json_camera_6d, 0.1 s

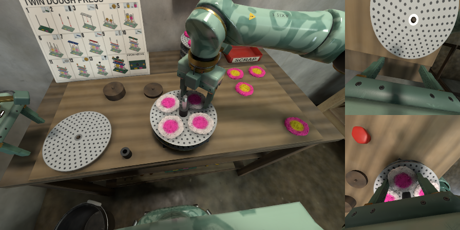R 70 -54 426, 0 56 83, 79 50 -34, 74. L -411 59 393, 0 55 83, 13 83 -55, 93. Base. Head -7 56. Camera 429, 0 -56 -83
{"right": {"position": [0.070, -0.054, 0.426], "rotation": [0.608, -0.657, 0.445, 0.794, 0.504, -0.340], "gripper": 0.074}, "left": {"position": [-0.411, 0.059, 0.393], "rotation": [0.991, -0.110, 0.070, 0.131, 0.826, -0.549], "gripper": 0.093}, "base": [0.000, 0.000, 0.000], "head": [-0.121, 0.981]}

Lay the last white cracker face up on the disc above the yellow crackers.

{"right": {"position": [0.070, -0.053, 0.427], "rotation": [0.608, -0.657, 0.445, 0.794, 0.504, -0.340], "gripper": 0.072}, "left": {"position": [-0.411, 0.059, 0.393], "rotation": [0.991, -0.110, 0.073, 0.132, 0.826, -0.548], "gripper": 0.093}, "base": [0.000, 0.000, 0.000], "head": [-0.121, 0.981]}
